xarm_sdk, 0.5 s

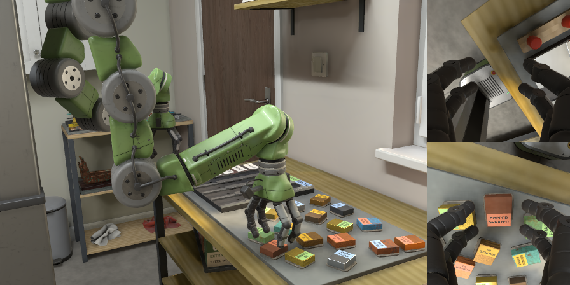R 402 -253 60, 0 0 -100, -27 96 0, 58, tips 18 -37 147, 18 37 147, -18 37 147, -18 -37 147. L 363 402 114, 0 0 -100, 84 -54 0, 58, tips 18 38 147, 18 -37 147, -18 -37 147, -18 36 147. Base. Camera -93 -1053 498, 40 89 -23, 91 -42 -4
right.set_servo_cartesian([402.2, -253.3, 59.6, 179.9, 0.2, -164.1])
right.set_gripper_position(389)
right.move_thumb(18.4, -37.2, 146.8)
right.move_index(18.4, 36.6, 146.8)
right.move_middle(-18.4, 36.6, 146.8)
right.move_ring(-18.4, -36.7, 146.8)
left.set_servo_cartesian([362.7, 402.2, 113.6, -179.9, 0.0, 57.4])
left.set_gripper_position(394)
left.move_thumb(18.4, 37.6, 147.0)
left.move_index(18.4, -36.7, 146.6)
left.move_middle(-18.4, -36.7, 146.6)
left.move_ring(-18.4, 36.4, 146.7)
base.move(0.0, 0.0, 0.0)

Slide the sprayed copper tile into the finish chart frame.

right.set_servo_cartesian([404.7, -252.7, 36.1, 179.9, 0.1, -163.6])
right.set_gripper_position(278)
right.move_thumb(18.4, -28.1, 146.8)
right.move_index(18.4, 28.0, 146.9)
right.move_middle(-18.4, 28.0, 146.9)
right.move_ring(-18.4, -28.1, 146.8)
left.set_servo_cartesian([362.9, 402.2, 113.4, -180.0, -0.1, 57.4])
left.move_thumb(18.4, 37.5, 147.0)
left.move_index(18.4, -36.5, 146.9)
left.move_middle(-18.4, -36.5, 146.9)
left.move_ring(-18.4, 36.6, 146.9)
